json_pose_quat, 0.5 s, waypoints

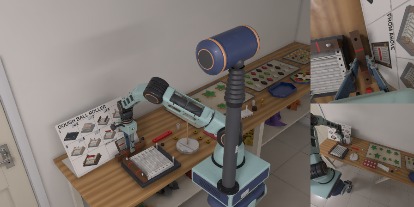R 584 166 53, 1 0 -100, 100 3 1, 27. Base. Camera -659 923 1210, 68 -52 -52, -64 -77 -6
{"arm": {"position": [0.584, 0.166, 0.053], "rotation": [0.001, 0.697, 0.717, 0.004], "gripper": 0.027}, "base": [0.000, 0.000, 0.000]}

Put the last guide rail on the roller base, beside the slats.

{"arm": {"position": [0.546, 0.140, 0.133], "rotation": [0.002, 0.574, 0.819, 0.004], "gripper": 0.013}}
